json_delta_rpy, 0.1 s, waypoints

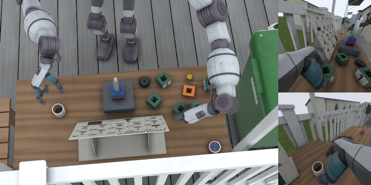R 721 -159 107, 43 41 -81, 68 -73 0, 48, tips 22 11 154, 21 105 154, 9 54 93. L 685 466 49, -37 -44 -82, -78 63 1, 31, tips 21 -23 153, 22 -93 155, 9 -56 79. Camera 1290 356 1804, -35 -6 -93, -14 99 -1

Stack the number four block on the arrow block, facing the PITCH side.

{"right": {"position": {"x": -0.7, "y": 0.1, "z": 0.0}, "grip": 0.40, "thumb": {"thumb_x": 0.0, "thumb_y": -0.2, "thumb_z": -0.5}, "index": {"index_x": -0.1, "index_y": -0.5, "index_z": 0.0}, "middle": {"middle_x": 0.0, "middle_y": 0.0, "middle_z": 0.5}}, "left": {"position": {"x": -0.9, "y": -3.3, "z": 25.0}, "rotation": {"roll": -0.8, "pitch": 0.2, "yaw": 0.3}, "grip": 0.13, "thumb": {"thumb_x": 2.9, "thumb_y": -26.0, "thumb_z": -6.0}, "index": {"index_x": 4.1, "index_y": 28.0, "index_z": -7.0}, "middle": {"middle_x": 0.0, "middle_y": -0.3, "middle_z": 0.0}}}
